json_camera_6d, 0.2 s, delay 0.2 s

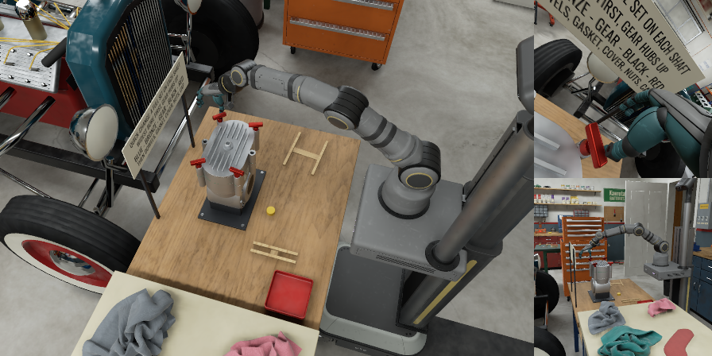R -173 -220 1378, -7 54 84, -89 -41 19, 60, tips 11 6 105, 20 78 105, 6 79 105. Base. Camera 2028, 1 -56 -83
{"arm": {"position": [-0.173, -0.220, 1.378], "rotation": [-0.444, 0.735, -0.511, -0.893, -0.409, 0.188], "gripper": 0.060, "thumb": [0.011, 0.006, 0.105], "index": [0.020, 0.078, 0.105], "middle": [0.006, 0.079, 0.105]}, "base": [0.000, 0.000, 0.000]}

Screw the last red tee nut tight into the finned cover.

{"arm": {"position": [-0.170, -0.197, 1.363], "rotation": [-0.442, 0.737, -0.511, -0.894, -0.406, 0.188], "gripper": 0.070, "thumb": [0.011, -0.004, 0.103], "index": [0.020, 0.079, 0.105], "middle": [0.006, 0.078, 0.105]}, "base": [0.000, 0.000, 0.000]}
